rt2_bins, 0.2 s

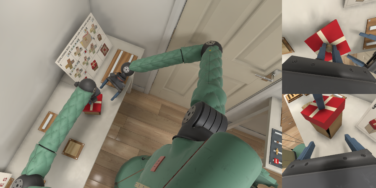R 578 -346 871, 26 78 -58, 95 -31 0, 100. L 613 -235 924, 0 0 -100, -30 -95 0, 20. Base. Camera 270 60 2076, 9 -39 -92, -87 -48 12

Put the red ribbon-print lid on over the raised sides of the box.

0 128 128 128 128 128 128 24 128 128 127 128 128 128 223 128 128 128
